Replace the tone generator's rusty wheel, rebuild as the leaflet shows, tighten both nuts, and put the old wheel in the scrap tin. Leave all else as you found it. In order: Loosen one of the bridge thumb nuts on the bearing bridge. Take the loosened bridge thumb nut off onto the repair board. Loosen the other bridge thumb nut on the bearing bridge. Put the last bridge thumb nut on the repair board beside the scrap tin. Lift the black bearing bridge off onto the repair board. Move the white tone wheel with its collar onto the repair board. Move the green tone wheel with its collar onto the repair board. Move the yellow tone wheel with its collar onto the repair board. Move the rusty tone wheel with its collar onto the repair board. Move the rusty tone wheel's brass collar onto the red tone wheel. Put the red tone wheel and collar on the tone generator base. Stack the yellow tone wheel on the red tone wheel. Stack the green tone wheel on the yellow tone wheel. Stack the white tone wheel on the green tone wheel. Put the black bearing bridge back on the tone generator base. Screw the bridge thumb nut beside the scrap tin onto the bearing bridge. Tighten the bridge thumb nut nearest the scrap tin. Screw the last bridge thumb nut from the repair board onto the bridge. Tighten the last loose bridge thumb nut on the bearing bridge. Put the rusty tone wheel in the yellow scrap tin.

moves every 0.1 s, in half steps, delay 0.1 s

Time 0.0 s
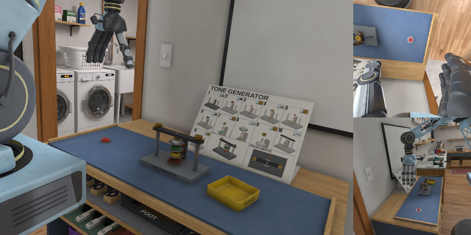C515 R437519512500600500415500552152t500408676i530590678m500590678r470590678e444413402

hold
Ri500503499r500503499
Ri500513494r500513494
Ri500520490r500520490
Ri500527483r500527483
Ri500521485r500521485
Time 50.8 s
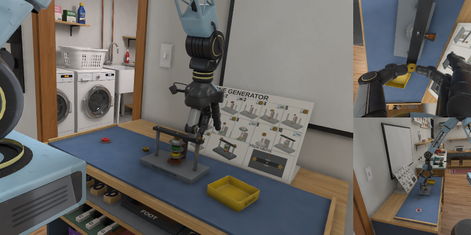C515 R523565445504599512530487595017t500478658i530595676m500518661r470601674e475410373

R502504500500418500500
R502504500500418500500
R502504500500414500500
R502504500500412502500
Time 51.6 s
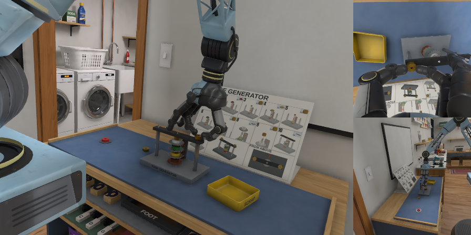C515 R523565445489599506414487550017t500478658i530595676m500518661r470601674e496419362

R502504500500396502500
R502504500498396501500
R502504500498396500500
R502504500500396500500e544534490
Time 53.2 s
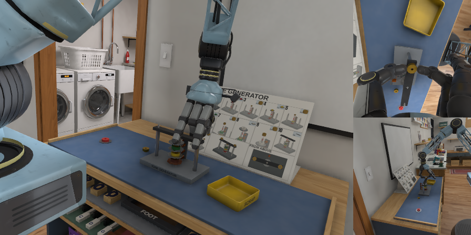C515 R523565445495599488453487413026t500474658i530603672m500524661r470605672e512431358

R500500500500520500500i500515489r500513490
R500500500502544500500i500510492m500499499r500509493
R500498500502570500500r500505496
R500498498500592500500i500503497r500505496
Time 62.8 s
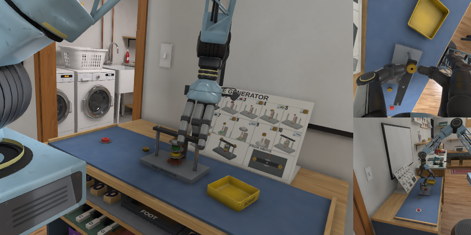C515 R523565445496599488467487407026t500474658i530595676m500523661r470595676e511430359

R500500500500540500500i500521487r500517490
R500500500502566500500i500518487r500516489
R500500500502590500500i500512491r500514489
R500498498500604500500i500509493r500511492
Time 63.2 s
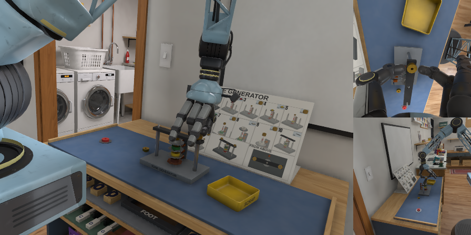C515 R523565445492599490434487426027t500473658i530617663m500524661r470615665e508427360

R500498500500606500500r500507495
R500498500502606500500i500502498r500503498
R500500498502606500500r500501499
R500500498502606500500i500501499
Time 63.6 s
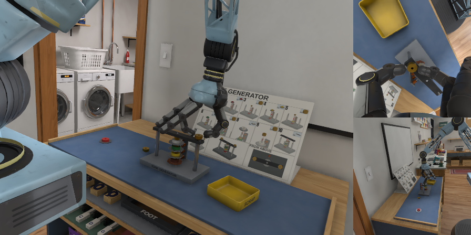C515 R523565445487599499401487497028t500473658i530623658m500524661r470624657e500421362

R498498500502604500500i500503497
R500498500500600500500r500502498
R500498498500596500500
R500500500502594500500
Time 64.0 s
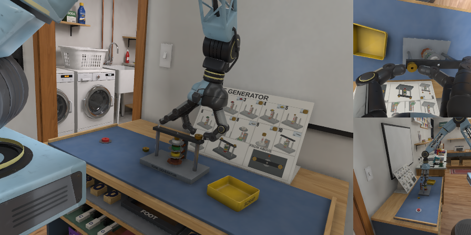C515 R523565445490599509429487569028t500473658i530622659m500524661r470623659e489415365

R498498500500592498500
R498498500500588498500
R498500501500584500500
R500498500500580500500
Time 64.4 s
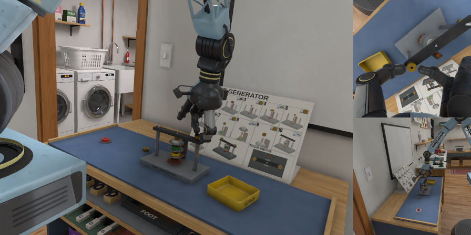C515 R523565445498599513490487599028t500473658i530622659m500524661r470623659e479411371

R500500500500578500500
R498500500500576498500
R498500500500576498500
R500498502500578500500
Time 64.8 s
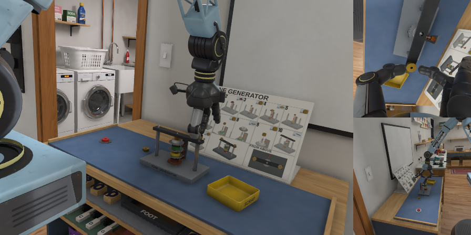C515 R523565445506599512547487587028t500473658i530622659m500524661r470623659e470410377

R500498502500578500500
R500498500500576500500
R498500500500576500500
R500500500498576500500
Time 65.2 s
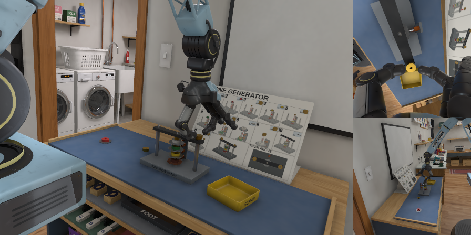C515 R523565445511599507588487545028t500473658i530622659m500524661r470623659e463409384

R500500502499578498500
R500500502499580498500
R500500500500582500500
R500500500500584500500
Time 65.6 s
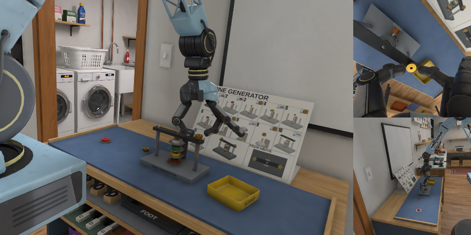C515 R523565445513599499598487486028t500473658i530622659m500524661r470623659e456411393

R500500500500586500500e483512535
R498500501500590500500
R502502500500594500500
R502500500498598500500
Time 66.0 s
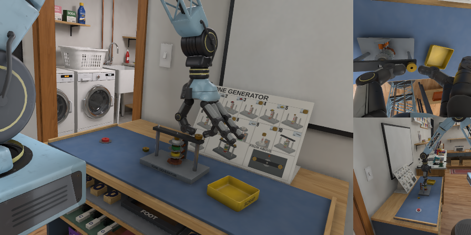C515 R523565445509599491567488427028t500473658i530622659m500524661r470623659e453414401

R500500500500600502500
R500500500500602500500
R502500500500604500500
R500500502500606500500
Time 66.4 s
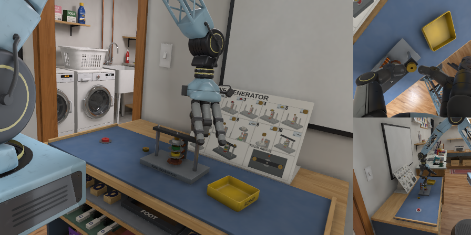C515 R523565445500599487497487401028t500473658i530622659m500524661r470623659e450419409

R500500500500606502500
R500500498501598502500t500503500i500503497m500497499r500502498e500514518
R500502498502578500500t500505500m500494499
R500500498500554500500e489512520
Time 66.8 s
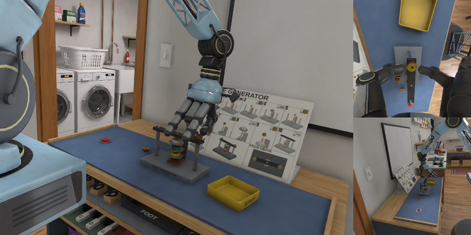C515 R523565445491599491428487431025t500475658i530622660m500523660r470622659e448422414

R500500500500526500500t500504500i500503497m500495500e484514525
R500500502500508500500t500503500m500496500
Rt500499500m500499500
Rt500501498i500502498m500495497r500501499
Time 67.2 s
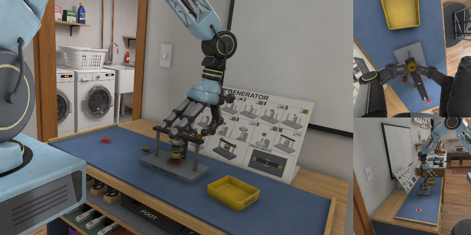C515 R523564445489599493417487446018t500478658i530621660m500519661r470622659e446423417

Rt500504497i500498502m500490495r500497503
Rt500506497i500494505m500489494r500493506
R500500500500490500500i500492506r500491507
R500500500500468500500t500507497i500492506m500487494r500492506
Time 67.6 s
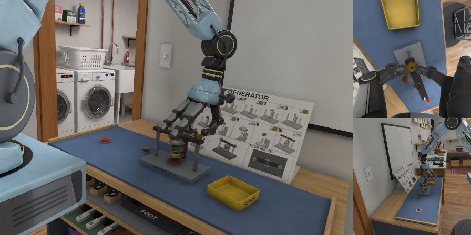C515 R523565445490599493419487443018t500478658i530615665m500519660r470616665e446423417

R500500500498442500500i500494504r500494504
R500500500498416500500i500494504r500495503
R502500500500400500500i500495503r500495503
R502500500500394500500i500495503r500494504
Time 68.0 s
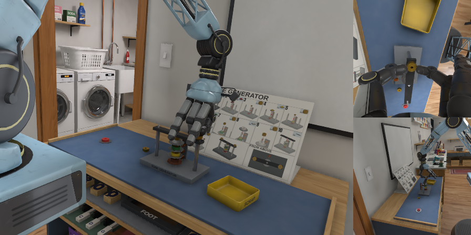C515 R523565445496599488464487408018t500478658i530607670m500519661r470608670e447421413

R502500500500392500500i500496502r500494504
R500500500500394500500i500496502
R502500500500398500500i500496502m500487493r500499500
R502500500500400500500i500496502
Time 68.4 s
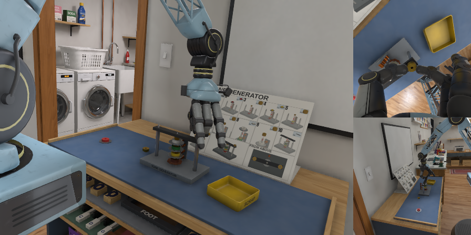C515 R523565445506599488542487410017t500478658i530602673m500518661r470602674e449416405

R500500500500402500500i500496502r500500499
R498500500500404500500t500507497i500496502r500497502
R498500500500408500500i500497501r500495502
R500500500500410500500
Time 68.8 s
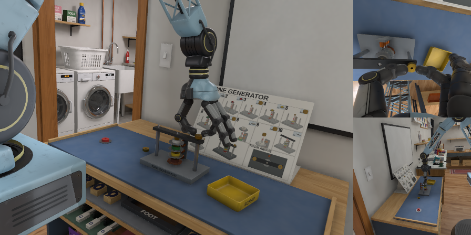C515 R523564445512599495592487462016t500478658i530598675m500518661r470600674e453412396

R500500498500414500500i500497501m500487493
R500500498500418500500r500497501
R500502498500422500500
R500502498498422500500
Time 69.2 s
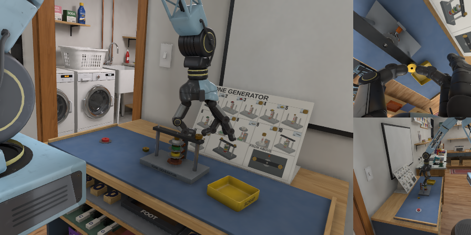C515 R523564445513599504596487525016t500478658i530595676m500518661r470596676e459410388

R502502500498422500500
R502502500500424500500
R502502500500424500500
R502502500500426500500
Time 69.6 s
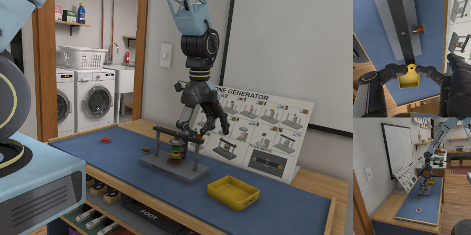C515 R523564445509599510565486575016t500478658i530595676m500518661r470595676e466409381

R502502500500426502500
R502502500500424502500
R502502500500422500500
R502502500500422500500
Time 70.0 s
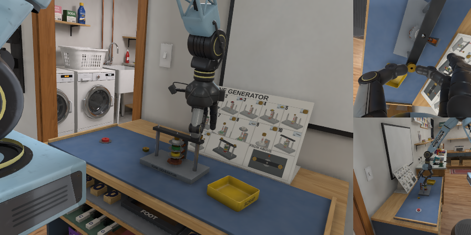C515 R523564445502599513513487598016t500478658i530595676m500518661r470595676e474410374

R502502500500420500500
R501502502500418500500
R501502502500412502500e554520474
R501504502500408502500
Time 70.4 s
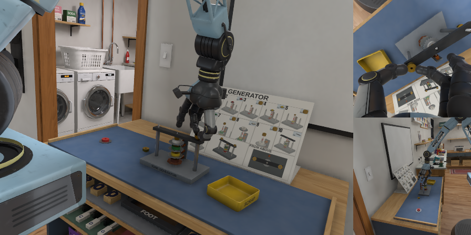C515 R522564445494599511452487587016t500478658i530595676m500517661r470595676e483413369

R501504502500406500500
R501504502500404500500
R501504504500402502500
R501504504500398502500
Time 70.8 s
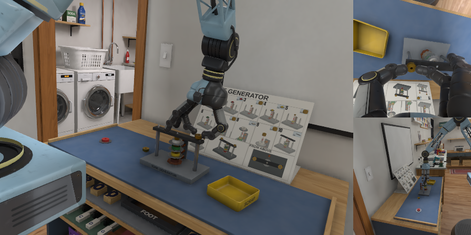C515 R522564445488599504406487531016t500478658i530595676m500517661r470595676e493418365

R499504504500394500500
R499504504498394500500
R499504504498394501500
R497504503498392501500
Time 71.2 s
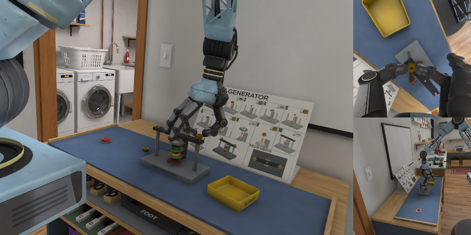C515 R523564445489599494413487453016t500478658i530595676m500518661r470595676e502423363

R497504503500394500500
R497504503500410500500
R495504503498432501500t500506497m500489494e532526487
R495504503498462501500t500503499m500495498
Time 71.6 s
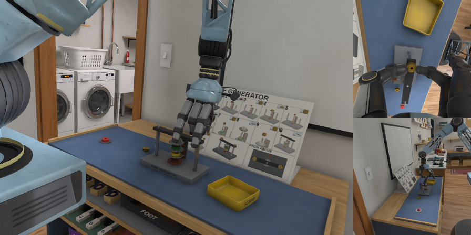C515 R523564445496599488462487408016t500478658i530595676m500518661r470595676e508428360

R496504501500490500500t500499500m500499500
Rm500501500
R498504501t500498500
Rt500498500m500502500
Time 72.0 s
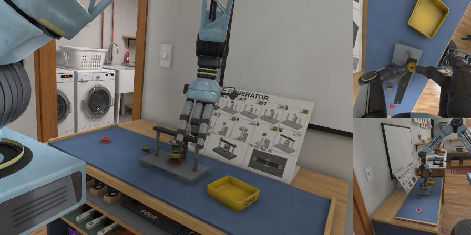C515 R522564445496599488466488407018t500477658i530595676m500519660r470595676e509428360

Rt500497500m500503500
Rt500496500i500507497m500507500r500507497
Rt500497500i500517491m500506500r500518490
Rt500499500i500517490m500503500r500520488
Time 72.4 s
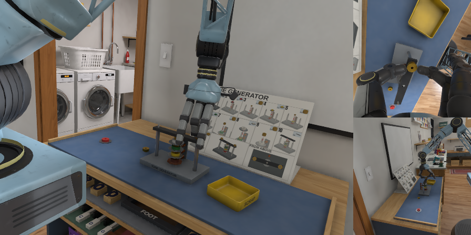C515 R522564445496599488466488407027t500474658i530603673m500524660r470603672e509429360

R500500500500510500500i500516489r500518488
R500500500500530500500i500514489m500499500r500512491
R500500500500556500500i500511492r500508493
R500500498500582500500r500505496
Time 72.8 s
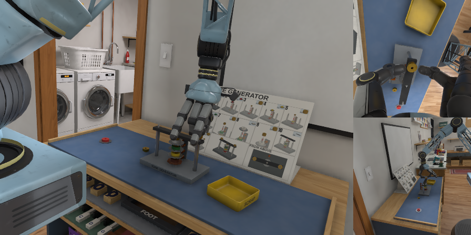C515 R522565445494599489445487417027t500474658i530621660m500524660r470621660e507427361

R500498500502598500500i500503498
R500498500502604500500i500501499r500501499
R500500498502604499500
R500500500500604498500i500501499
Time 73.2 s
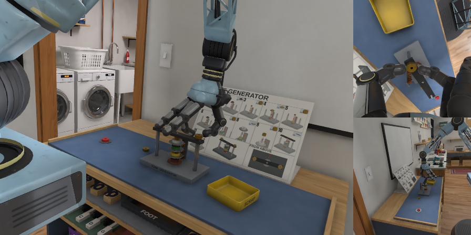C515 R522565445488599497403488479027t500474658i530623659m500524660r470624658e500422363

R500498498500604500500i500503497
R500498498502602500500
R500498498502600499500
R498498500500596498500
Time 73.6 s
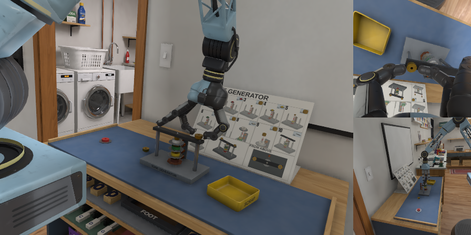C515 R523564445490599507417488555027t500474658i530623659m500524660r470624657e491416365

R498500501500594500500
R500500500500590500500
R502498499500586500500
R500498500500584500500
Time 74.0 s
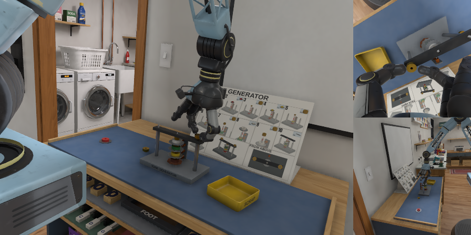C515 R523564445496599511472488595027t500474658i530623659m500524660r470624657e481412370

R498500500500582498500
R498500500500582498500
R500498502500580500500
R500498500500578500500
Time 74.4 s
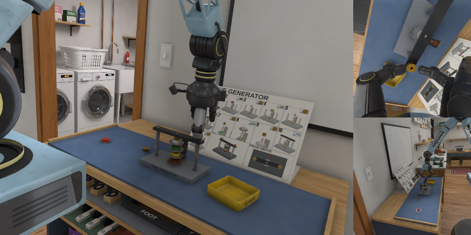C515 R523564445503599511534489593027t500474658i530623659m500524660r470624657e473410376

R500500500498578500500
R498500500498578500500
R500500502500578500500
R500498500500578500500
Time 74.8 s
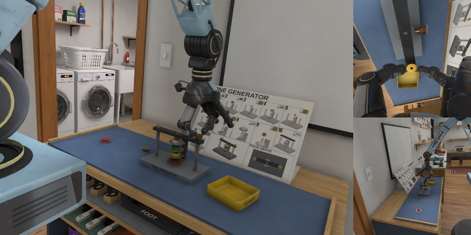C515 R523565445508599507581489557027t500474658i530623659m500524660r470624657e465410383

R500498500500578500500
R500500500500580500500
R500500500498582500500
R500500500498584500500
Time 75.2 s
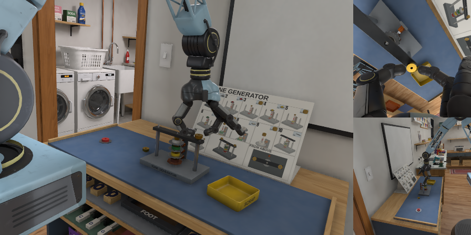C515 R523564445510600500600490499027t500474658i530623659m500524660r470624657e459411390

R500500502500586500500e484508533
R500500500500586500500
R502500499500588500500
R500502502500592500500
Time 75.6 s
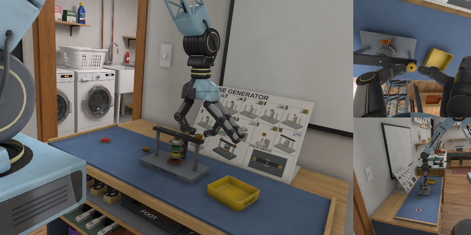C515 R523564445508600494577490437027t500474658i530623659m500524660r470624657e455413397

R500500502500594500500
R500500498502596500500i500502498m500499500
R500500500502586500500t500504500m500496500
R500500500500566500500t500505500m500495500
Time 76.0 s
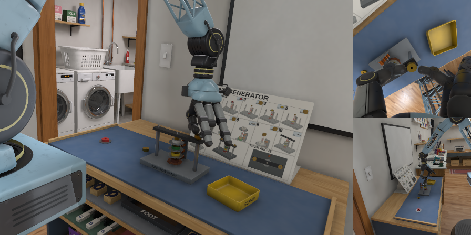C515 R523564445502600492518492402025t500475658i530622660m500523660r470624657e452416404

R500500500500540502500m500495500
R502500500500518500500t500503500m500495500
Rt500503500m500499499
R500500500t500500499m500496498r500499501
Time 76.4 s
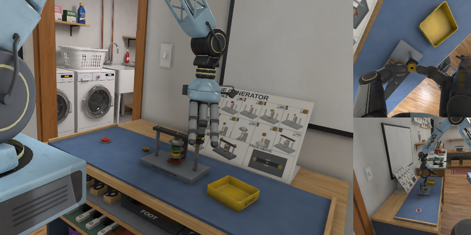C515 R523564445500600491498491400018t500478658i530622660m500519661r470624657e451417406

Rt500503497i500499501m500492495r500495505
Rt500505496i500495504m500487493r500493506
Ri500492506m500488494r500492506
R500500500500482500500t500507497i500492506m500487494r500492506
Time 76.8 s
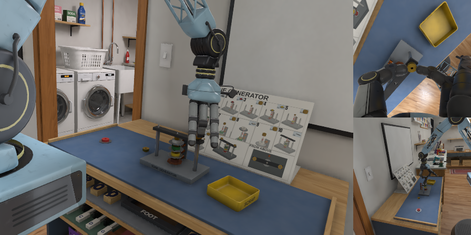C515 R523564445500600491499491400018t500478657i530616664m500519660r470617663e451417406

R500500500500458500500i500492506r500492506
R500500500500434500500i500492505r500492505
R500500500500414500500i500494504r500492505
R500500500498404500500i500496502r500492505
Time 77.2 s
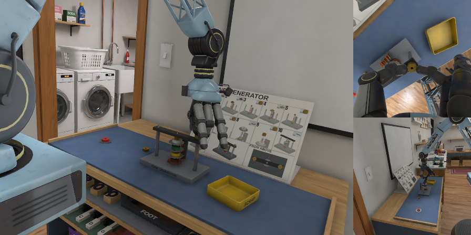C515 R523564445504600492545491411018t500478658i530607671m500519660r470607670e453414401

R500500500500404500500i500495503r500492505
R500500500500408500500r500492504
R502500500500410500500i500496502r500495502
R502500500500412500500r500496501
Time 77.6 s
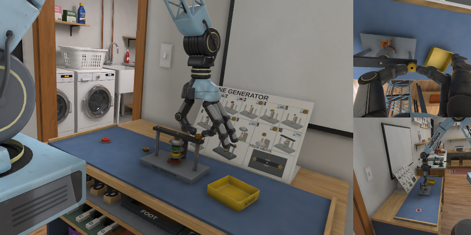C515 R523564445509600497592491463018t500478658i530602674m500519661r470598675e457412394

R502500500500414500500i500498501r500496501
R502500500500414500500i500497501
R502500500500416500500
R502502500500418500500
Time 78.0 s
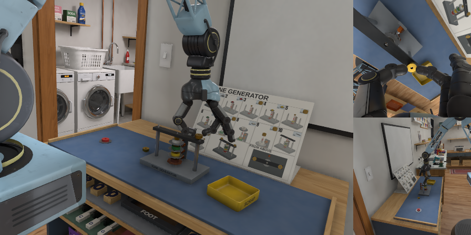C515 R523564445509600503596491527018t500477658i530598675m500519661r470594676e462410387

R502502500500418500500i500497501
R502502500500418500500
R502502500500418500500
R502502500500420500500
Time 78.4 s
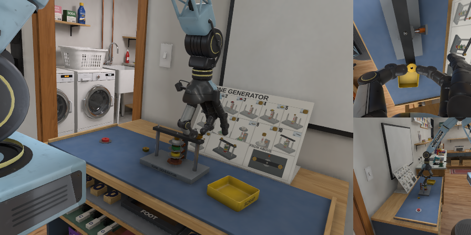C515 R523564445506600508561490579018t500477658i530595676m500519661r470594676e468410380

R502502500500420500500e539506468
R502502500500418500500
R502502500500416500500
R501502502500414500500
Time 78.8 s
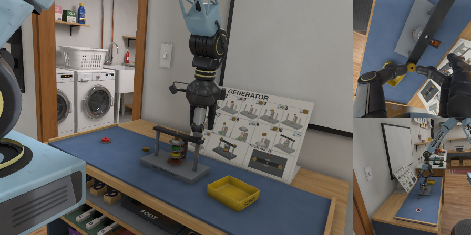C515 R523564445501600510503490600018t500477658i530595676m500519661r470594676e476411374

R501502502498414501500
R501502502498414501500
R500502502500410500500
R500504502500408500500
